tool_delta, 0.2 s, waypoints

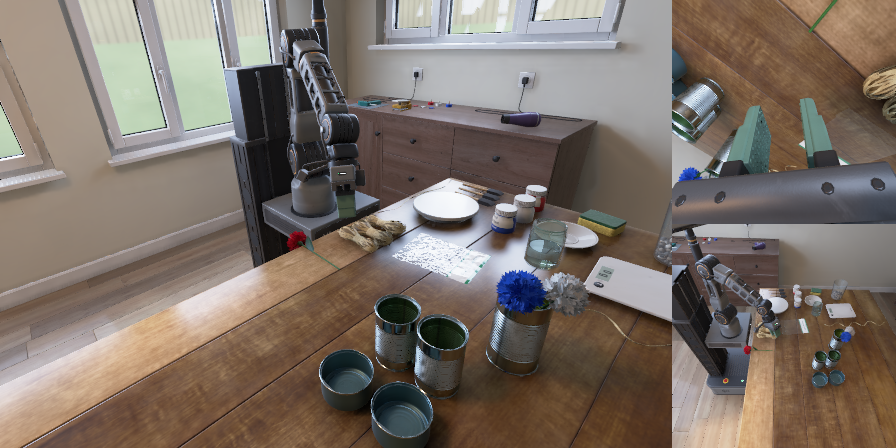R 8 371 762, 5 92 -38, 8 38 92, 30. Camera 1284, -2 47 88, 100 5 0

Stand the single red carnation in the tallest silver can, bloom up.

R522517503495502518500
